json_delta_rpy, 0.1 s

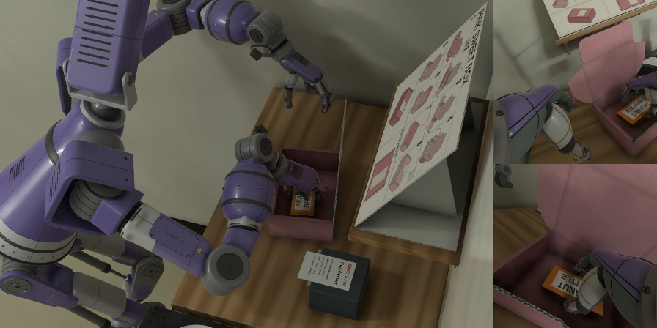R 542 -66 872, 5 17 -98, 96 -29 0, 51, tips 15 20 124, 23 87 127, 7 85 126, -10 43 55. L 589 125 984, 1 -29 -96, -89 44 -14, 79, tips 15 0 124, 23 -93 125, 6 -94 125, -10 -40 66. Base. Camera 298 -1278 2304, 6 68 -73, 99 -13 -4

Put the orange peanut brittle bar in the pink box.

{"right": {"grip": 0.39, "thumb": {"thumb_x": -1.0, "thumb_y": -8.0, "thumb_z": 1.0}, "middle": {"middle_x": 0.0, "middle_y": 7.0, "middle_z": 1.0}}, "left": {"grip": 0.72, "thumb": {"thumb_x": 0.0, "thumb_y": -9.0, "thumb_z": 1.0}, "index": {"index_x": 0.0, "index_y": 4.8, "index_z": 1.0}, "middle": {"middle_x": 0.0, "middle_y": 4.8, "middle_z": 0.0}}}
